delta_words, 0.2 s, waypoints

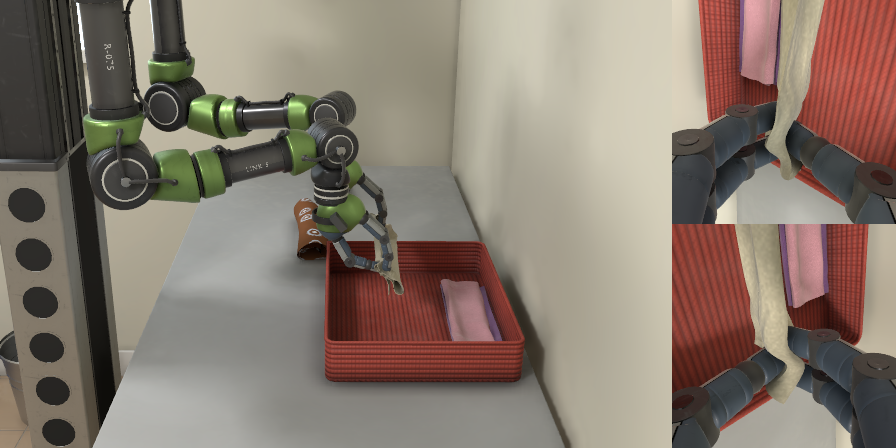R 80 612 1351, 63 78 -2, 78 -63 -2, 0, tips 0 -7 146, 12 5 147, -12 6 147. L 81 613 1561, 63 78 -2, -78 63 2, 0, tips 0 5 145, 12 -7 148, -12 -7 147. Base. Camera 1587, 0 37 93, 100 0 0

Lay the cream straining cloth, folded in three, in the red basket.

R right 39 down 5 near 1 tipright 3 open 1t500529481i500476487m500476487 L right 38 down 5 tipright 3t500470481i500525486m500524487 B500500500
